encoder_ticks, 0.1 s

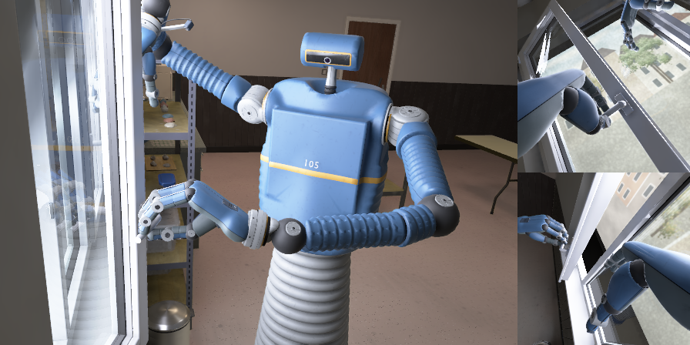R joints 156 64 56 109 -81 -79 40, 590 -417 1634, 0 0 -100, 100 0 0, 154, tips 26 -17 196, 37 167 199, 7 168 200, -22 168 194. L joints 71 23 103 75 19 -17 -132, 844 -148 1425, 45 -77 -45, -14 44 -89, 10, tips 27 -55 198, 37 -92 199, 8 -91 199, -22 -87 194. Torso joints 584. Camera 1561 432 1881, -86 -39 -33, -43 90 7
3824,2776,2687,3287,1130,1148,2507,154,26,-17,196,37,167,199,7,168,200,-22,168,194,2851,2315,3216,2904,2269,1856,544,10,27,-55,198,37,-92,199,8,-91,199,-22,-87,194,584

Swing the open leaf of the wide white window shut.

3824,2776,2687,3287,1130,1148,2507,154,26,-17,196,37,167,199,7,168,200,-22,168,194,2795,2220,3305,2876,2255,1962,477,0,28,-78,191,37,-82,195,7,-84,197,-22,-87,194,584
